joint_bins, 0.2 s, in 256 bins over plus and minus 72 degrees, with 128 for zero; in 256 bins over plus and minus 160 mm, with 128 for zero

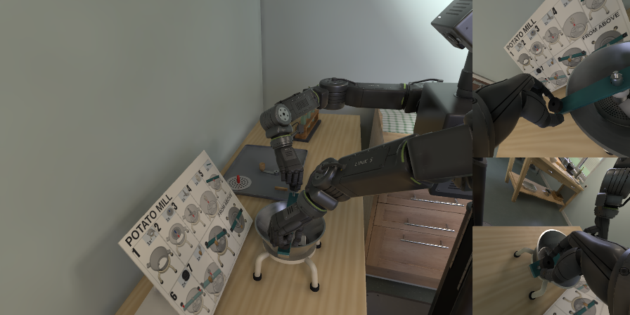R joints 92 4 -91 71 125 -72 -64, 452 126 1013, -1 -1 -100, -59 81 -1, 12, tips 12 22 104, 13 55 105, 6 38 53, -9 36 47, -19 35 42. L joints -16 125 -2 134 56 -45 95, 437 336 995, 0 0 -100, -95 -31 0, 21, tips 13 -16 105, 13 -62 106, 5 -37 63, -8 -34 56, -18 -33 50. Torso joints 719. Base. Camera 340 841 1498, 33 -82 -47, -94 -33 -7

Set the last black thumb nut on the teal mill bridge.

128 128 128 128 128 128 128 0 128 128 128 128 128 128 128 128 128 128 128 128 128 128 128 128 128 128 128 128 128 128 65 128 128 128 128 128 128 128 128 128 128 128 128 128 128 128 128 128 128 128
